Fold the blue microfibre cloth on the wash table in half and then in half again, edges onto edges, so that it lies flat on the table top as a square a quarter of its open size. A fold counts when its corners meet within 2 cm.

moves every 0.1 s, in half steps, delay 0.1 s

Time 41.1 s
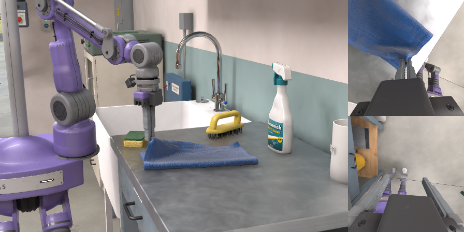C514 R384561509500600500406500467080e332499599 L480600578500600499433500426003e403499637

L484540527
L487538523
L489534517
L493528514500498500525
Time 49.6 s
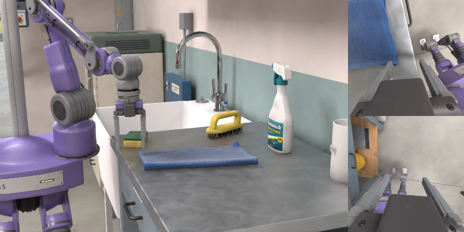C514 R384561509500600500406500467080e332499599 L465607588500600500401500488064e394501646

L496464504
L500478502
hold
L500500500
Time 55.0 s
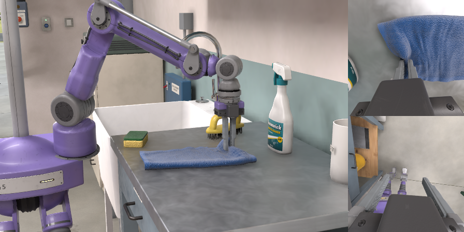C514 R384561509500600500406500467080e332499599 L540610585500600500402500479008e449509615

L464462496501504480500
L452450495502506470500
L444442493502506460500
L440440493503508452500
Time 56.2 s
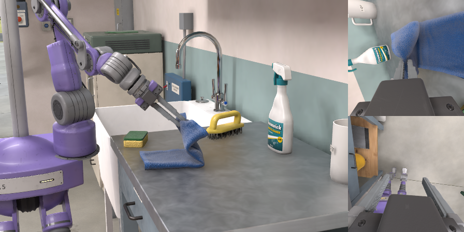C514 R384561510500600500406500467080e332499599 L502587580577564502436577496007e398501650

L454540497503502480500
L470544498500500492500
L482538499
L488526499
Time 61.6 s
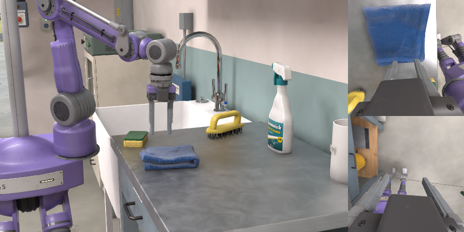C514 R384561509500600500406500467080e332499599 L487597586496600504403497477040e407499632

L463508516508434500500
L467508516508438500497
L473508512506450500500
L481506509504466500500
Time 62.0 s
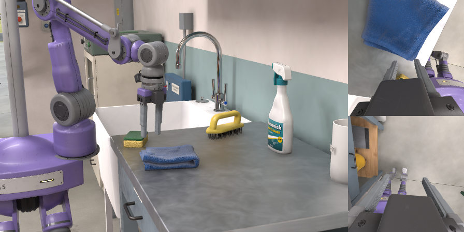C514 R384561509500600500406500467080e332499599 L480599590493600507424499435040e402499635

L490502503502482500500
hold
hold
hold
hold
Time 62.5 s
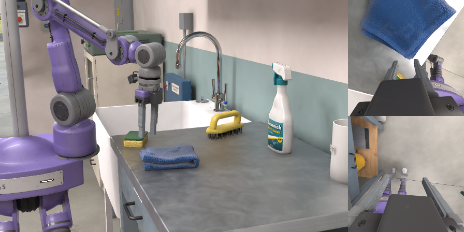C514 R384561509500600500406500467080e332499599 L478599590492599507432500427037e401499636

hold
L500516500498502498500
L500532500496506496500
L500538500
L500536500498504498500
L500534500
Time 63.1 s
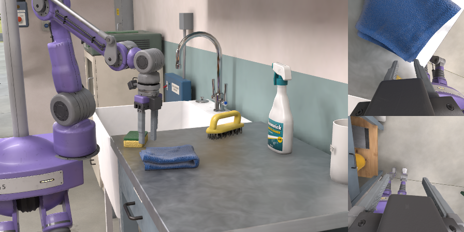C514 R384561509500600500406500467080e332499599 L478604590494600506430500429037e402499635

L500530500498500500488
L502518500
L504506498500500500490
L502500496502500500490
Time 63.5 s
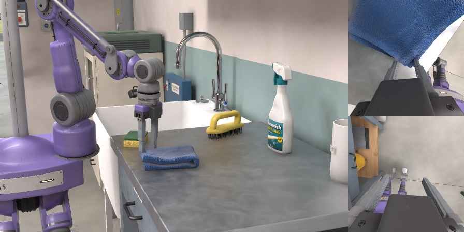C514 R384561509500600500406500467080e332499599 L478611590495600504429499429033e405499633

L502498496500500500490
L502500498500500500490
L502500498500500500490
L502500498500500500492
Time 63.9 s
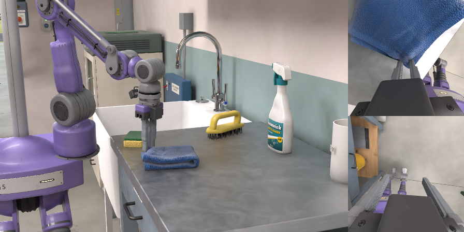C514 R384561509500600500406500467080e332499599 L479610590495600505429500429017e406499633

L502500500500500500491
L500500500500500500495
hold
L500494498
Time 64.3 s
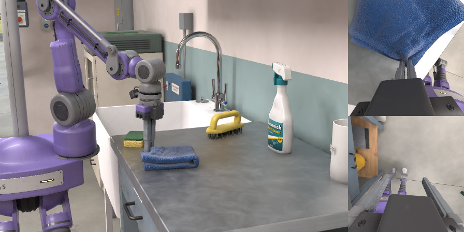C514 R384561509500600500406500467080e332499599 L479610589495600505429500429004e406499633

L502488498
L504480498
L504476496
L502484496
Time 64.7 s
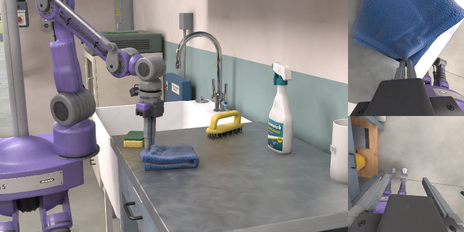C514 R384561509500600500406500467080e332499599 L479608589495600505429500429004e405499633

hold
hold
L498490498498498498500
L494480496494498494500
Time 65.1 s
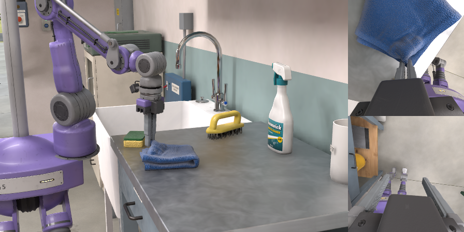C514 R384561509500600500406500467080e332499599 L480606589495600505429500429004e404499634

L490486495492498494500
L488498497494498494500
L492516500496498496500
L494532502498500498500
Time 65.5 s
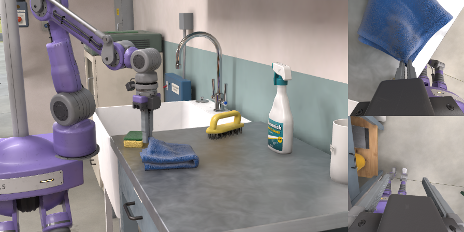C514 R384561509500600500406500467080e332499599 L478603588499600501430500428004e399500638

L496534502
L496528502
L498516502
hold
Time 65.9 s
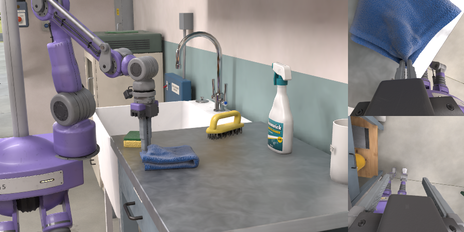C514 R384561509500600500406500467080e332499599 L477610588500600500430500428004e401499637

L500500500
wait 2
L498498500
L498496500500500500532
hold
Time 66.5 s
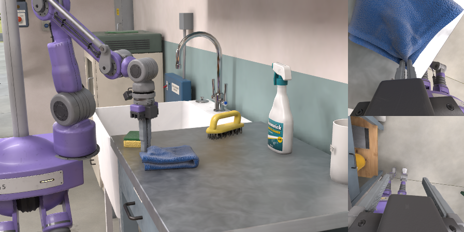C514 R384561509500600500406500467080e332499599 L477610588500600500430500428004e401499636

hold
L500500500
hold
hold
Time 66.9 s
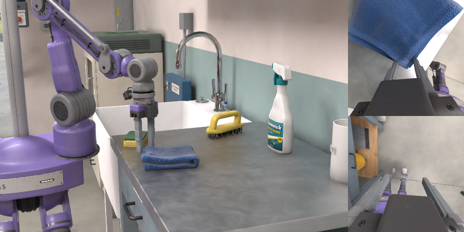C514 R384561509500600500406500467080e332499599 L476610588500600500430500428036e401499637

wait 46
L498488502
L498476502
L496462504
L496454504
L496460504
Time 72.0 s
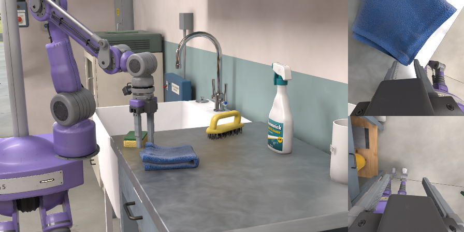C514 R384561509500600500406500467080e332499599 L476605589500600500430500428036e397500639

L498472502
L498486502
hold
L500500500
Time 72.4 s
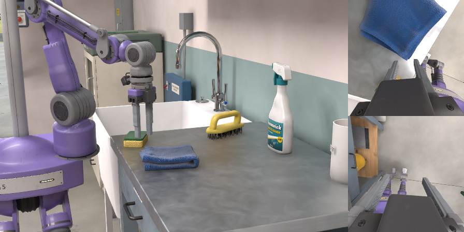C514 R384561509500600500406500467080e332499599 L475599589500600500430500428036e393501642

hold
L504500500500500500464
L516508499
L528516496
L540520494
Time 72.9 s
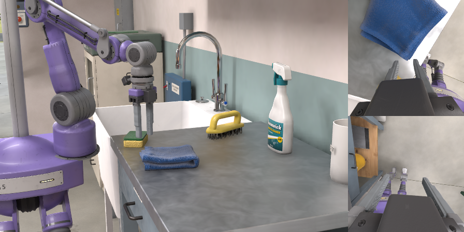C514 R384561509500600500406500467080e332499599 L477599589500600500430500428027e395501640

L544522497
L534528498
L518532499
L500530500
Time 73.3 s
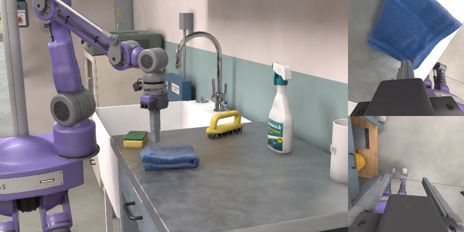C514 R384561509500600500406500467080e332499599 L485604588500600500430500428000e403499634

L486524501
L476518503
L476512505
L480508505
